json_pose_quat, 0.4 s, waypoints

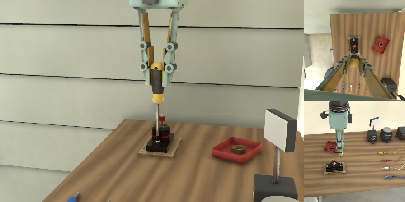R 688 -427 1055, 0 0 -100, -17 -99 0, 30. Camera -237 -620 1234, 94 21 -25, 22 -98 0
{"arm": {"position": [0.688, -0.427, 1.055], "rotation": [0.000, -0.996, 0.084, -0.002], "gripper": 0.030}}

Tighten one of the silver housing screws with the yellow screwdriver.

{"arm": {"position": [0.689, -0.427, 1.061], "rotation": [0.001, -0.999, -0.043, -0.001], "gripper": 0.021}}
